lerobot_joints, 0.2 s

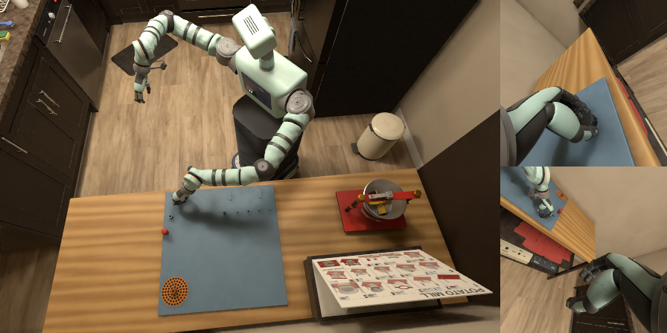R joints 94 90 -60 109 118 -87 43, 507 -295 286, 3 -14 -99, 91 42 -4, 40, tips 13 13 104, 17 66 105, 3 65 105. L joints 81 34 -71 64 76 -61 55, 675 85 20, 0 0 -100, -96 27 0, 21, tips 13 -21 105, 18 -55 106, 3 -54 105. Torso joints 229. Base. Camera 705 595 1207, -29 -32 -90, -72 69 -1
{"right_j1.pos": 94.2, "right_j2.pos": 89.7, "right_j3.pos": -59.6, "right_j4.pos": 108.6, "right_j5.pos": 118.4, "right_j6.pos": -87.2, "right_j7.pos": 42.9, "right_grip.pos": 50, "right_thumb_x.pos": 12.7, "right_thumb_y.pos": 12.7, "right_thumb_z.pos": 104.4, "right_index_x.pos": 17.4, "right_index_y.pos": 65.7, "right_index_z.pos": 105.4, "right_middle_x.pos": 3.5, "right_middle_y.pos": 65.2, "right_middle_z.pos": 105.5, "left_j1.pos": 81.4, "left_j2.pos": 34.3, "left_j3.pos": -71.3, "left_j4.pos": 63.9, "left_j5.pos": 75.6, "left_j6.pos": -60.6, "left_j7.pos": 55.3, "left_grip.pos": 26, "left_thumb_x.pos": 12.8, "left_thumb_y.pos": -20.8, "left_thumb_z.pos": 104.7, "left_index_x.pos": 17.9, "left_index_y.pos": -55.3, "left_index_z.pos": 105.6, "left_middle_x.pos": 3.4, "left_middle_y.pos": -53.8, "left_middle_z.pos": 105.3, "t1.pos": 228.7, "forward.pos": 0.0, "left.pos": 0.0, "turn_left.pos": 0.0}

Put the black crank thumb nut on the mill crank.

{"right_j1.pos": 94.2, "right_j2.pos": 89.7, "right_j3.pos": -59.6, "right_j4.pos": 108.6, "right_j5.pos": 118.4, "right_j6.pos": -87.2, "right_j7.pos": 42.9, "right_grip.pos": 49, "right_thumb_x.pos": 12.3, "right_thumb_y.pos": 12.0, "right_thumb_z.pos": 104.4, "right_index_x.pos": 17.3, "right_index_y.pos": 65.8, "right_index_z.pos": 105.4, "right_middle_x.pos": 3.5, "right_middle_y.pos": 65.7, "right_middle_z.pos": 105.5, "left_j1.pos": 81.5, "left_j2.pos": 34.2, "left_j3.pos": -71.3, "left_j4.pos": 63.9, "left_j5.pos": 75.7, "left_j6.pos": -60.8, "left_j7.pos": 55.4, "left_grip.pos": 6, "left_thumb_x.pos": 13.8, "left_thumb_y.pos": -30.8, "left_thumb_z.pos": 102.7, "left_index_x.pos": 17.7, "left_index_y.pos": -50.3, "left_index_z.pos": 103.8, "left_middle_x.pos": 3.6, "left_middle_y.pos": -54.1, "left_middle_z.pos": 104.3, "t1.pos": 228.7, "forward.pos": 0.0, "left.pos": -0.1, "turn_left.pos": 0.0}
